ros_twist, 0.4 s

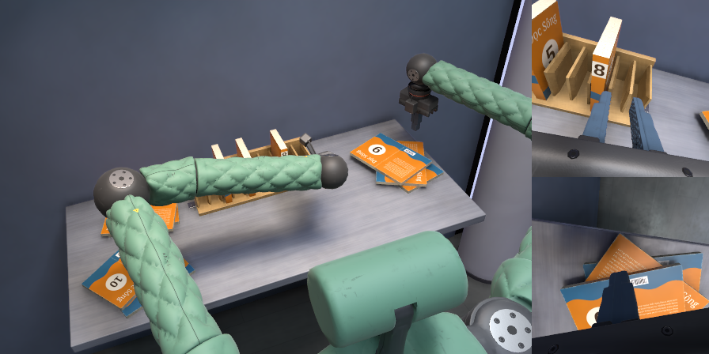R 835 -544 104, 2 -5 -100, -93 -36 0, 0. L 773 -134 143, 87 3 -49, 4 -100 0, 24. Base. Camera -277 253 1067, 73 -19 -66, -32 -95 -8

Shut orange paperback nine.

right_twist: {linear: {x: 0.000, y: -0.001, z: -0.002}, angular: {x: 0.00, y: 0.00, z: 0.00}}
right_gripper: {position: 0.000}
left_twist: {linear: {x: -0.015, y: -0.138, z: -0.034}, angular: {x: -0.31, y: 1.18, z: 0.94}}
left_gripper: {position: 0.000}
cmd_vel: {linear: {x: 0.000, y: 0.000}, angular: {z: 0.000}}
